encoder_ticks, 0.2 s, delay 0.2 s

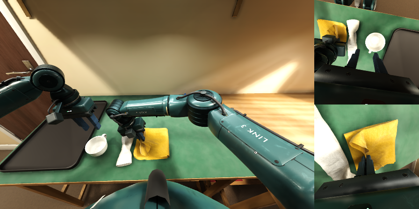R joints 83 -15 -104 63 -94 97 79, 414 76 840, -1 -37 -93, 0 -93 37, 3. L joints 65 65 -55 120 93 -99 52, 382 256 973, 0 -16 -99, 2 99 -16, 40. Torso joints 372. Base. Head 0 40. Camera 114 0 1310, 77 0 -64, 0 -100 0
2994,1876,859,2768,980,3152,2952,3,2793,2787,1424,3414,3109,924,2640,40,372,0,0,2048,2048,2503

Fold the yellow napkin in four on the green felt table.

2981,1863,847,2749,975,3150,2950,0,2793,2787,1424,3414,3109,924,2640,40,372,0,0,2048,2048,2503
